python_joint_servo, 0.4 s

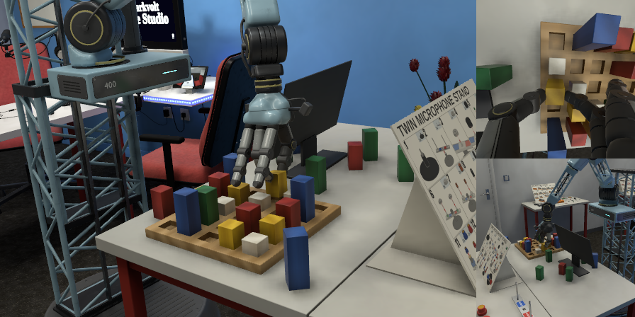R joints -36 46 -37 119 51 25 47, 650 27 889, 11 -10 -99, 7 -99 11, 29, tips 0 -29 175, 30 104 173, 0 24 178, -30 102 174. Torso joints 569. Camera 1394 -862 1302, -66 68 -31, 73 67 -7
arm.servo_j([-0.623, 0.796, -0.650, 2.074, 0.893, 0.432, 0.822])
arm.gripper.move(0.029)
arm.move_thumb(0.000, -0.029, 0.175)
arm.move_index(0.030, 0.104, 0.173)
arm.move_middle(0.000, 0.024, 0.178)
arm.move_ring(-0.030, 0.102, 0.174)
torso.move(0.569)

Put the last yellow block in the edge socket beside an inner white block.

arm.servo_j([-0.604, 0.792, -0.623, 2.094, 0.915, 0.393, 0.794])
arm.gripper.move(0.015)
arm.move_thumb(0.000, -0.007, 0.167)
arm.move_index(0.030, 0.108, 0.170)
arm.move_middle(0.000, -0.010, 0.163)
arm.move_ring(-0.030, 0.109, 0.169)
